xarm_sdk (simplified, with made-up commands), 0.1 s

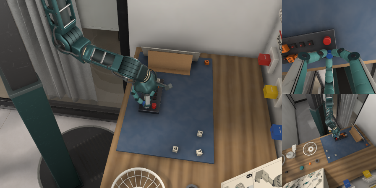R 272 -227 52, -1 0 -100, -99 -16 1, 14, tips 0 -14 152, 14 8 152, -14 8 152. Base. Camera -122 -846 932, 34 57 -75, 85 -53 -1
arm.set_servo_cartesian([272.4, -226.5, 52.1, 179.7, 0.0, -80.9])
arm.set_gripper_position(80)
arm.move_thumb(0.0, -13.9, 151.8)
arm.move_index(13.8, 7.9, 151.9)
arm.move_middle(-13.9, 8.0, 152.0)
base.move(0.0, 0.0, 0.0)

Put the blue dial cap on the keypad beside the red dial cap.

arm.set_servo_cartesian([272.5, -226.7, 49.2, 179.7, -0.1, -80.9])
arm.set_gripper_position(0)
arm.move_thumb(0.0, -8.9, 149.2)
arm.move_index(6.3, 3.5, 147.9)
arm.move_middle(-5.6, 3.7, 147.8)
